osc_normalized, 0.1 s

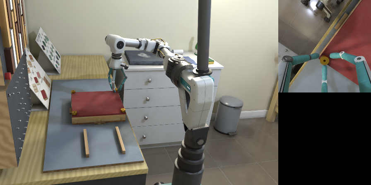R 352 -437 82, 0 0 -100, 99 10 0, 34, tips 0 -24 200, 20 12 199, -20 11 200. Base. Camera 617 1049 784, -24 -87 -43, -97 24 7

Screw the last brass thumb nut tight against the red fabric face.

[0.000, 0.000, 0.000, 0.000, 0.000, 0.000, 0.63, 0.000, 0.012, 0.000, 0.000, 0.000, 0.000, 0.000, 0.000, 0.000, 0.000, 0.000, 0.000]
